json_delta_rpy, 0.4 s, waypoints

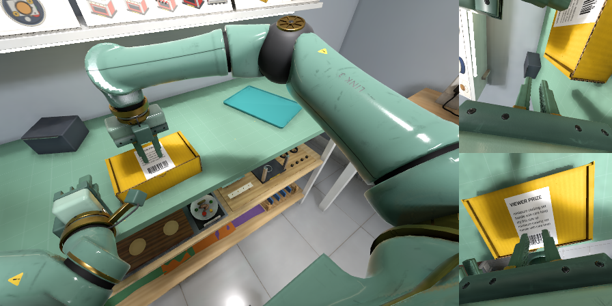R 549 -40 100, 1 0 -100, 4 -100 0, 25. L 517 97 111, 98 5 -21, -21 -1 -98, 16. Base. Head -32 46. Camera 172 -42 437, 59 -36 -72, -52 -85 0

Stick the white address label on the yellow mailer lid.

{"right": {"position": {"x": -15.3, "y": -0.5, "z": -25.8}, "rotation": {"roll": 0.0, "pitch": 0.5, "yaw": 0.0}}, "left": {"position": {"x": 30.2, "y": 40.6, "z": 12.7}, "rotation": {"roll": 0.2, "pitch": 0.3, "yaw": 0.2}}, "base": {"forward": 0.1, "left": 0.0, "turn_left": 0.0}}
